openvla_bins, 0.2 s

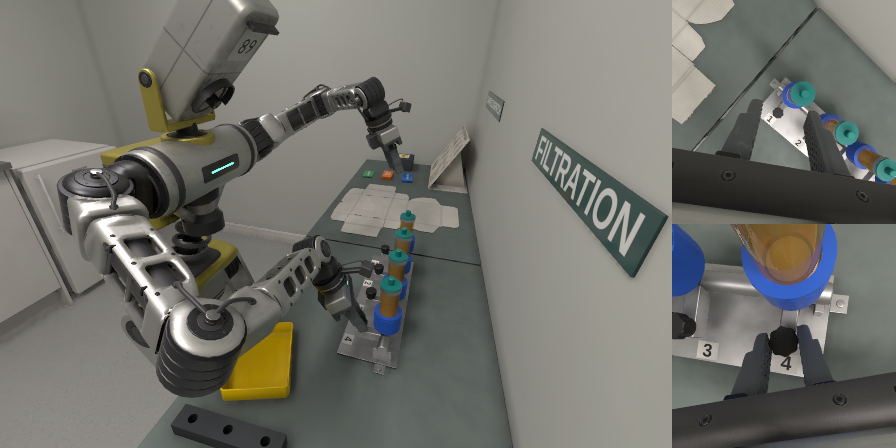R 55 216 707, 49 76 42, 4 46 -88, 26. L 166 -162 882, 40 77 50, 21 46 -87, 41. Base. Camera 594, 1 -89 -46

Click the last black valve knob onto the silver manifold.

128 128 128 128 128 128 96 128 128 128 128 128 128 96 128 128 128
